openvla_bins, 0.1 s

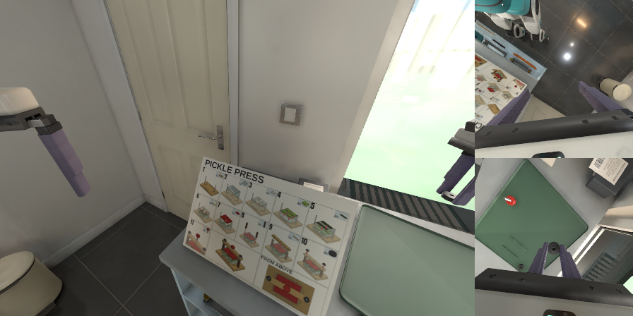R 566 98 435, 0 86 51, 7 -50 86, 30. L -347 62 282, 0 86 51, -97 13 -22, 128. Base. Camera 527, 0 -86 -51

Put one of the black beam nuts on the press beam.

128 128 128 128 128 128 47 128 128 128 128 128 128 255 128 128 129
